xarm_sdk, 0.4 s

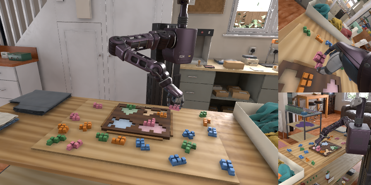R 396 -257 92, 0 0 -100, 77 64 0, 29, tips 12 11 104, 13 67 105, 6 37 53, -8 35 47, -18 35 43. Base. Camera 992 -727 444, -85 39 -36, 41 91 3
arm.set_servo_cartesian([395.7, -257.3, 91.6, 179.9, 0.1, 129.6])
arm.set_gripper_position(305)
arm.move_thumb(12.2, 10.8, 104.5)
arm.move_index(12.5, 67.4, 105.1)
arm.move_middle(5.5, 37.4, 52.9)
arm.move_ring(-8.5, 34.8, 47.2)
arm.move_little(-18.0, 34.7, 43.0)
base.move(0.0, 0.0, 0.0)

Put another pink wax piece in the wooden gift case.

arm.set_servo_cartesian([414.5, -332.0, 85.8, 179.9, -0.2, 81.2])
arm.set_gripper_position(144)
arm.move_thumb(13.6, 23.7, 102.3)
arm.move_index(13.7, 55.0, 103.4)
arm.move_middle(5.5, 37.4, 52.8)
arm.move_ring(-8.8, 34.2, 47.7)
arm.move_little(-17.7, 34.7, 43.0)
